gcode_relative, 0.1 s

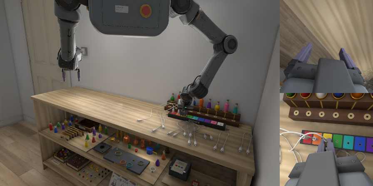R 147 -404 50, 53 -27 -81, -46 -89 0, 10. L 544 347 205, 0 0 -100, 0 -100 0, 94. Base. Camera -800 120 479, 94 -22 -28, -21 -98 3

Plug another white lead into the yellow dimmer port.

T1 G91 G1 X0.0 Y0.0 Z0.0 A0.0 B0.0 C0.0 S0.0
